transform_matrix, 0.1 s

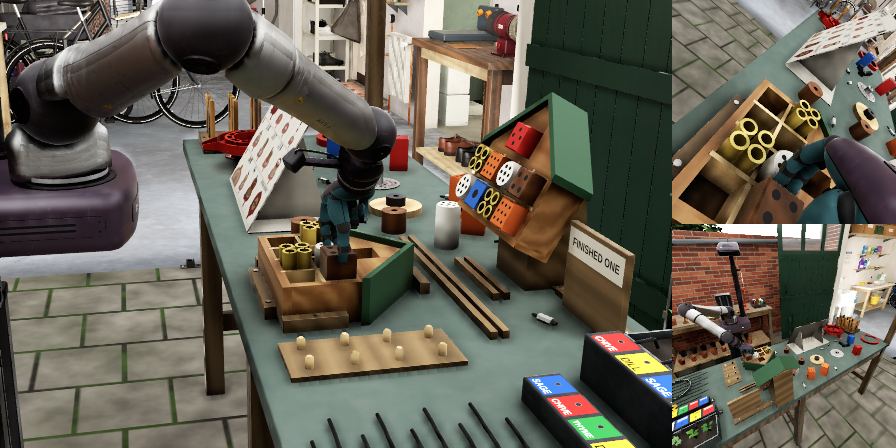R 460 33 110, 1 -1 -100, -2 100 -1, 45, tips 15 15 124, 24 75 125, 6 75 125, -10 42 56, -22 42 51. Base. Camera 158 -1192 561, 23 92 -31, 97 -23 2
matrix: -1.000 -0.016 0.011 0.460 -0.016 1.000 -0.005 0.033 -0.011 -0.005 -1.000 0.110; gripper: 0.045; thumb: 0.015 0.015 0.124; index: 0.024 0.075 0.125; middle: 0.006 0.075 0.125; ring: -0.010 0.042 0.056; little: -0.022 0.042 0.051
base: 0.000 0.000 0.000

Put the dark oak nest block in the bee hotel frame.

matrix: -1.000 -0.016 0.012 0.460 -0.016 1.000 -0.006 0.033 -0.012 -0.006 -1.000 0.121; gripper: 0.051; thumb: 0.015 0.011 0.124; index: 0.024 0.079 0.125; middle: 0.006 0.079 0.125; ring: -0.010 0.041 0.057; little: -0.021 0.041 0.051
